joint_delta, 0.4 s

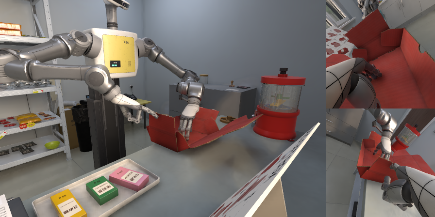R joints 36 68 -48 121 77 -50 -11, 549 -246 909, 0 0 -100, 43 90 0, 0, tips 29 91 94, 24 159 98, 6 43 70, -11 40 63. L joints 43 35 -58 100 60 -53 -10, 605 37 817, 1 -2 -100, -32 95 -2, 99, tips 9 7 133, 25 -107 136, 6 -110 135, -12 -109 131. Torso joints 764. Base. Camera 1114 -641 1165, -68 69 -25, 71 70 0

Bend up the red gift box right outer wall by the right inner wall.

R529538531507575476477500t500499500i506492510m500500499r500500501 L497498497490505503493485t500497501i500499500m500502501r500500500
